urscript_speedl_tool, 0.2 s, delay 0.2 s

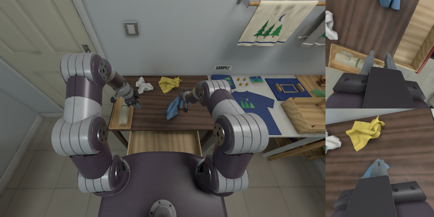R 146 725 582, -7 71 70, 100 1 9, 3. L -158 665 454, 24 96 10, 17 6 -98, 31. Base. Head 0 57. Camera 1627, 0 84 54, 100 0 0

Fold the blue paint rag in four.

speedl(in_tool([-0.004, 0.040, 0.136, -0.04, -0.04, 0.05]), a=5) # right
rq_move(240) # right
speedl(in_tool([0.000, 0.000, 0.000, 0.00, 0.00, 0.00]), a=5) # left
rq_move(171) # left
set_base([0.000, 0.000, 0.00])
set_head([0.00, 0.00])
